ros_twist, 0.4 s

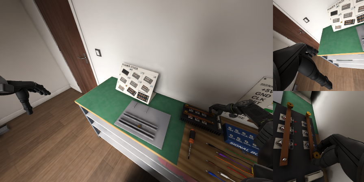R 472 -640 82, 0 1 -100, 96 26 0, 17, tips 13 24 105, 20 52 106, 6 53 105, -8 34 56, -18 33 50. L 425 331 404, 0 0 -100, -100 0 0, 81, tips 13 10 103, 18 -89 104, 3 -90 105, -11 -90 102, -24 -88 86. Base. Camera 137 -12 664, 75 -10 -65, -13 -99 0

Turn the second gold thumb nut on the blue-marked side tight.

right_twist: {linear: {x: 0.000, y: 0.000, z: 0.000}, angular: {x: 0.00, y: 0.00, z: 0.00}}
right_gripper: {position: 0.000}
right_thumb: {thumb_x: 0.002, thumb_y: 0.020, thumb_z: -0.007}
right_index: {index_x: -0.001, index_y: -0.008, index_z: -0.004}
right_middle: {middle_x: 0.000, middle_y: -0.004, middle_z: -0.003}
right_ring: {ring_x: 0.000, ring_y: 0.000, ring_z: -0.005}
right_little: {little_x: 0.000, little_y: 0.000, little_z: -0.005}
left_twist: {linear: {x: 0.001, y: 0.000, z: 0.000}, angular: {x: 0.00, y: 0.00, z: 0.00}}
left_gripper: {position: 0.081}
left_thumb: {thumb_x: 0.000, thumb_y: 0.000, thumb_z: 0.000}
left_index: {index_x: 0.000, index_y: 0.000, index_z: 0.000}
left_middle: {middle_x: 0.000, middle_y: 0.000, middle_z: 0.000}
left_ring: {ring_x: 0.000, ring_y: 0.000, ring_z: 0.000}
left_little: {little_x: 0.000, little_y: 0.000, little_z: 0.000}
cmd_vel: {linear: {x: 0.000, y: 0.000}, angular: {z: 0.000}}
